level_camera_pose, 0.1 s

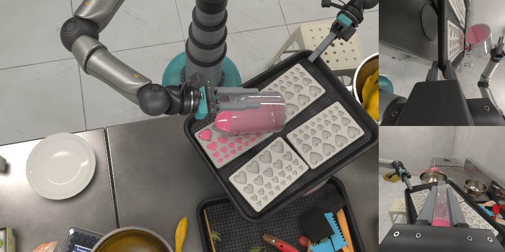R 166 863 385, 97 20 11, 11 2 -99, 22. L 377 1047 594, -64 37 -67, -25 -93 -27, 17. Camera 1198, 2 94 34, 100 -2 0
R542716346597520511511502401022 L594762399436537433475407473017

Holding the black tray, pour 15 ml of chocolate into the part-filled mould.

R542716346597520511511502401000 L594762399436537433475407473014
